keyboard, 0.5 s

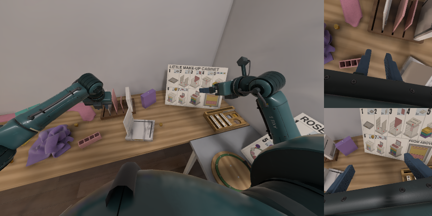R 237 284 430, -28 56 78, 94 0 34, 110. L -319 399 421, -28 89 35, 94 18 28, 30. Base. Head -15 44. Camera 586, 0 69 72, 100 0 0

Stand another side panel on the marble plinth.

L> a14 r9 w40 k4 e1 l8
